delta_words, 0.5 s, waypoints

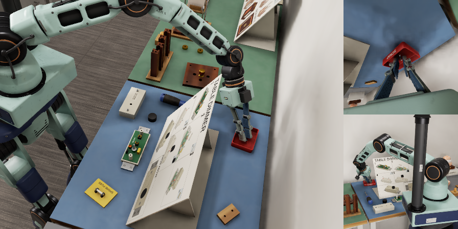R 320 871 680, 31 82 -48, 83 0 55, 15. Base. Camera 1750, 6 76 65, 100 -7 0

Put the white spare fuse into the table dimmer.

R left 16 up 187 near 14 tipaway 5 cw 13 tipright 2 open 11 B500500500
